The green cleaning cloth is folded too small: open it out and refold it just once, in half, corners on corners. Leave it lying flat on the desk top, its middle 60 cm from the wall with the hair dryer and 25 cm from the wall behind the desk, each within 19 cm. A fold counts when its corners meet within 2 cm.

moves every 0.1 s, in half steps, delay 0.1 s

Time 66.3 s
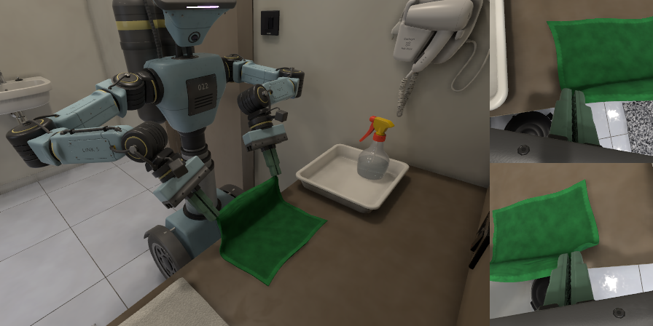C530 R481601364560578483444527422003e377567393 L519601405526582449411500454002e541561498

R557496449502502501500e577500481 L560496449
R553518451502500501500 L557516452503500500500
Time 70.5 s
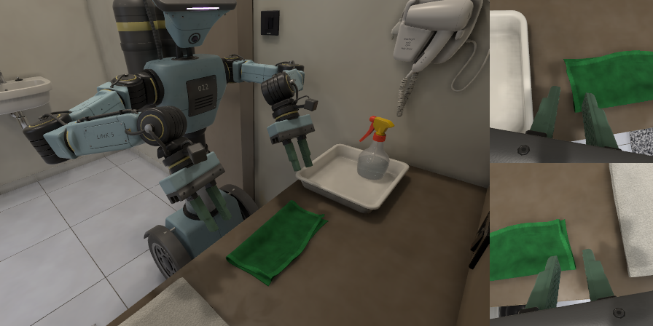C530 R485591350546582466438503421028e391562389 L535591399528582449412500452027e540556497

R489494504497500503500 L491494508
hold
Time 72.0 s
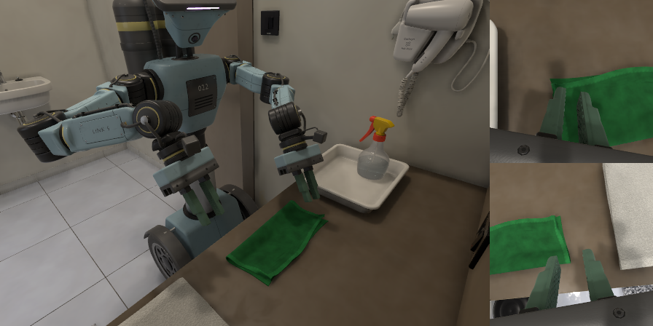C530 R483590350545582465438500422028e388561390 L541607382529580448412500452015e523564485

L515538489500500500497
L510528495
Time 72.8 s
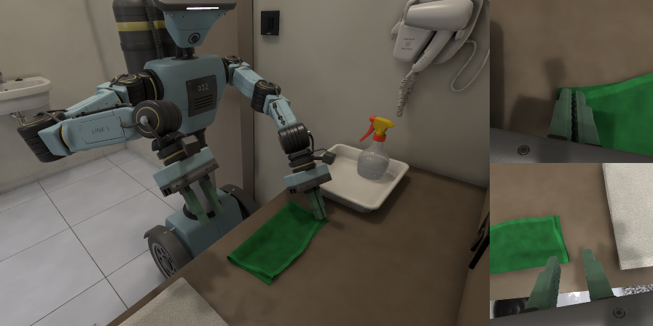C530 R483590350545582465438500422028e388561390 L547619381529579447412500452003e517569483

L513504506
L513502506
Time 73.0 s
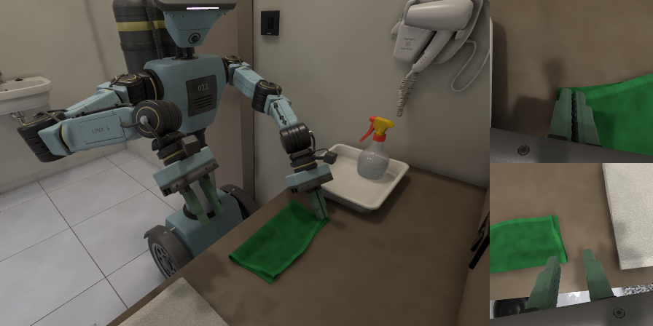C530 R483590350545582465438500422028e388561390 L548619381529579447412500452003e518569483

L509496505
L505486504
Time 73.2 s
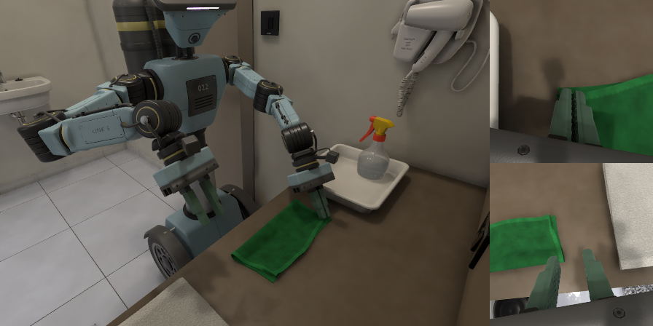C530 R483590350545582465438500422028e388561390 L549619382529579447412500452003e519569484

L502468507
L494450513502500501524
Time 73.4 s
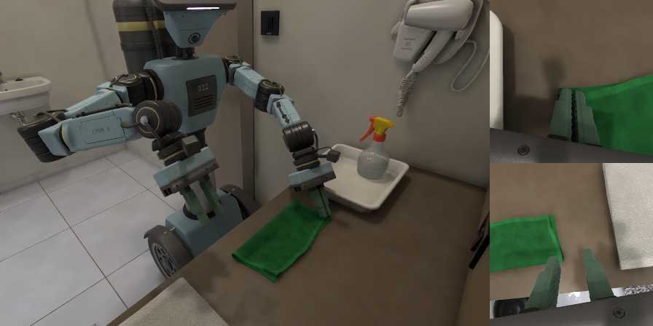C530 R483590350545582465438500422028e388561390 L550618382529579447412500452003e521569485

L479444524
L469446534502500501500e558474534
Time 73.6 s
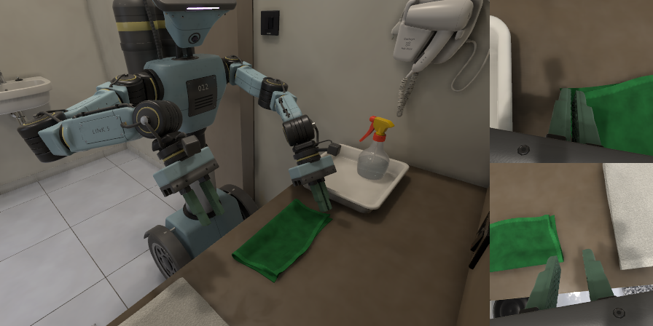C530 R483590350545582465438500421028e388561390 L549613383529580447412500452011e525567486

L463450540e552470531
L462450541502500501500
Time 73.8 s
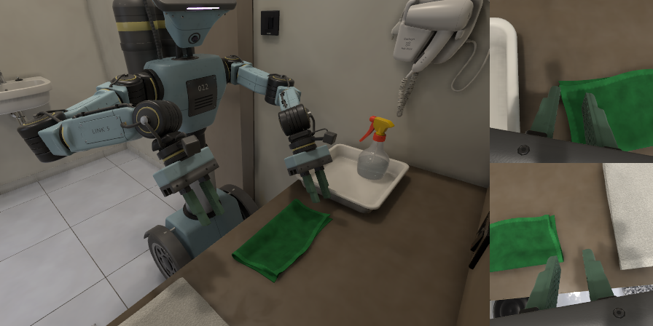C530 R483590350545582465438500421028e388562390 L546607387529580447412500452027e531564490

L463452540503500503500
L463448540503500503500
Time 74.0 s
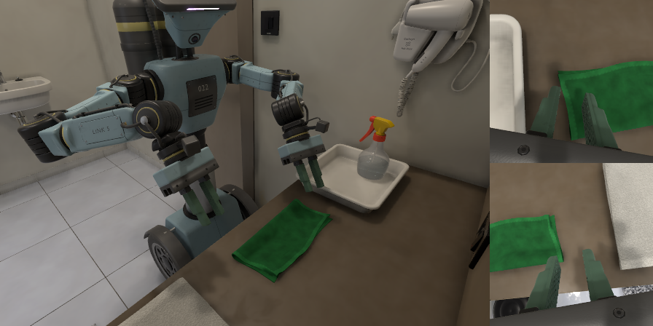C530 R483590350545582465438500422028e388562390 L542601391529580448412500452027e536561494

L462448538
L464452535503500503500
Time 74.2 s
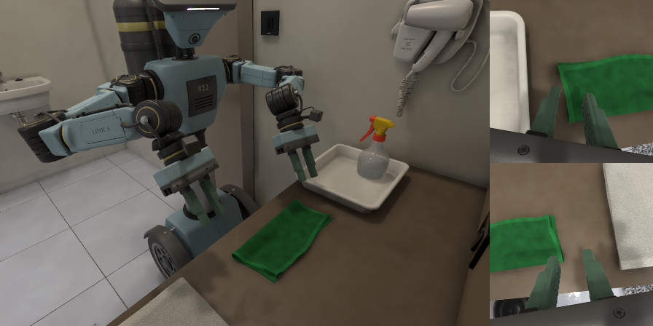C530 R483590350545582465438500421028e388562390 L538596396528581448412500452027e539558496

L478472523
hold
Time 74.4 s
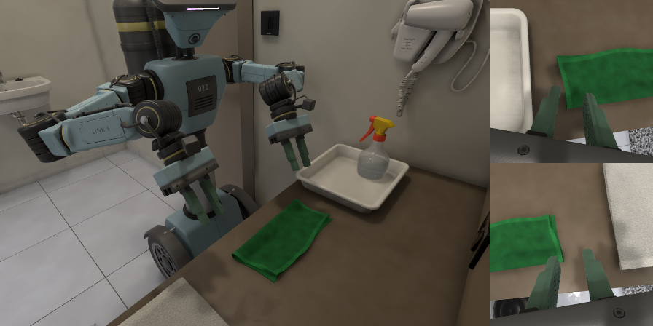C530 R483590350545582465438500421028e388562390 L534591400528581449412500452027e541556498

hold
L501500498
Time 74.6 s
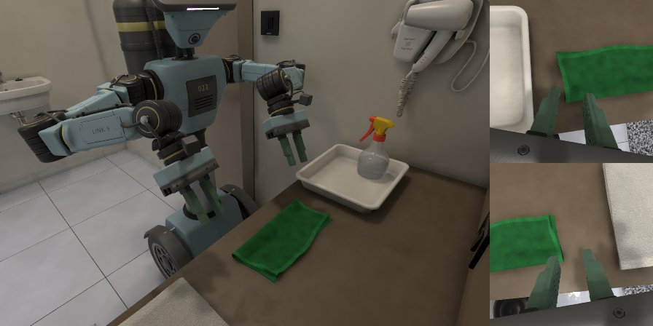C530 R483590350545582465438500421028e388562390 L533589401527582449412500452027e541555499

hold
hold
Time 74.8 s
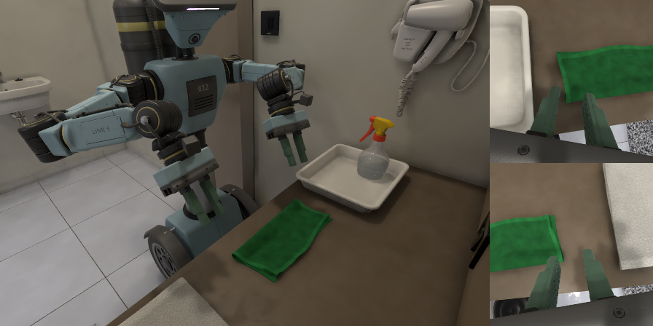C530 R483590350545582465438500422028e388562390 L533589401527582449412500452027e541555499

hold
hold
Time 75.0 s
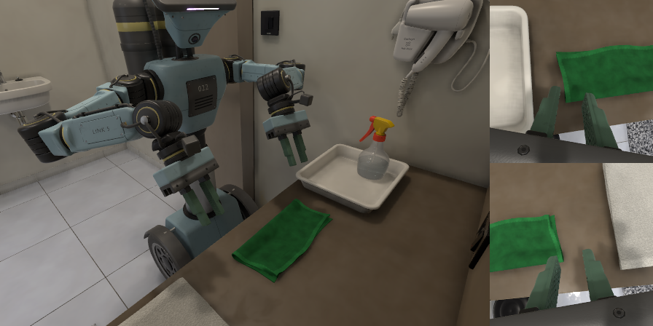C530 R483590350545582465438500422028e388562390 L533589401527582449412500452027e541555498

hold
hold
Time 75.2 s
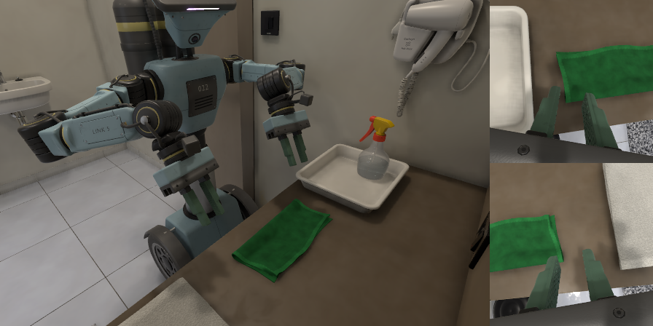C530 R483590350545582465438500422028e388562390 L533589400527582449412500452027e541555498

hold
hold
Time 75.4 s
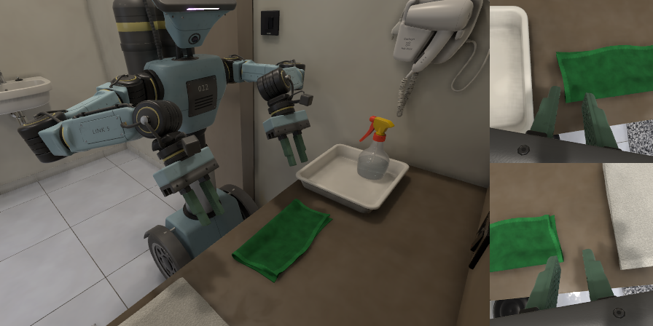C530 R483590350545582465438500422028e388562390 L533589400527582449412500452027e541555498

done
